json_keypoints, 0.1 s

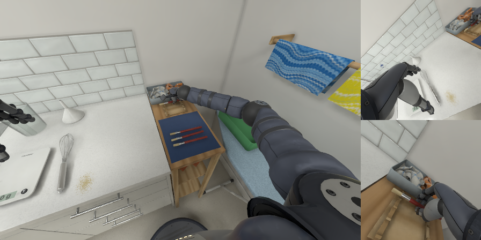R 755 -209 945, 29 0 -96, 96 -1 29, 7, tips 15 35 124, 24 57 126, 6 58 125, -10 43 56, -22 42 51. L 434 277 1201, 0 0 -100, -100 0 0, 96, tips 15 12 123, 21 -106 124, 4 -106 125, -13 -107 122, -28 -104 102. Base. Head -20 46. Camera 126 -28 1441, 66 -24 -72, -34 -94 0
{"right": {"points": [720.9, -208.6, 1060.3, 742.4, -208.6, 941.5, 768.5, -208.8, 949.3], "thumb": [15.0, 35.2, 123.7], "index": [24.2, 57.0, 125.8], "middle": [6.4, 57.9, 125.0], "ring": [-10.2, 43.4, 55.5], "little": [-22.1, 42.1, 51.0]}, "left": {"points": [434.1, 277.4, 1320.6, 376.0, 277.3, 1200.6, 492.0, 277.4, 1200.5], "thumb": [15.1, 12.0, 123.1], "index": [21.1, -105.7, 124.2], "middle": [4.0, -106.2, 125.3], "ring": [-12.5, -106.9, 121.5], "little": [-28.1, -104.4, 102.2]}, "base": [0.0, 0.0, 0.000], "head": [-0.350, 0.797]}

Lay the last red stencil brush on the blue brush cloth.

{"right": {"points": [716.6, -209.1, 1065.1, 741.6, -209.1, 947.3, 760.7, -209.2, 953.1], "thumb": [16.0, 43.6, 121.1], "index": [22.9, 51.2, 123.9], "middle": [6.4, 54.0, 124.0], "ring": [-10.3, 43.7, 55.3], "little": [-21.4, 41.3, 50.9]}, "left": {"points": [433.7, 277.6, 1320.6, 375.7, 277.4, 1200.7, 491.7, 277.5, 1200.6]}}
